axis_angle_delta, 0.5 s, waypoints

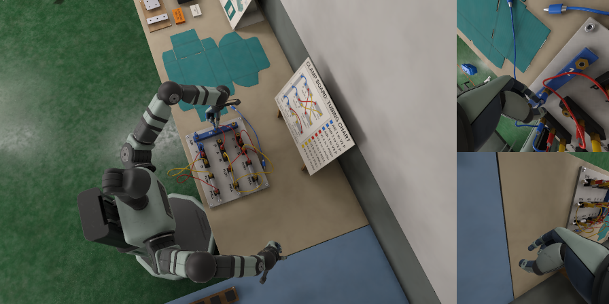R 495 -345 940, 64 -38 -67, -18 78 -60, 13, tips 13 22 105, 13 58 106, 5 36 62, -8 34 56. L 425 311 893, -27 -70 -67, 33 -72 61, 6, tips 13 -22 105, 15 -44 100, 5 -37 62, -8 -34 55. Base. Camera 316 -376 2408, 8 33 -94, 94 -33 -4

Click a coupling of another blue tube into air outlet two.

right position: 0.2 0.2 0.0; rotation: -0.54 0.84 -0.01 0.2; gripper: 1.3; thumb: 0.0 0.0 0.0; index: -0.1 0.0 0.0; middle: 0.0 0.0 -0.1; ring: 0.0 0.1 0.0
left position: -0.5 0.1 -1.4; rotation: -0.19 0.96 -0.21 0.7; gripper: 1.7; thumb: -0.1 0.0 0.0; index: -0.2 -1.8 0.6; middle: 0.0 0.0 0.0; ring: 0.0 0.0 0.0
base: 0.0 0.0 0.0
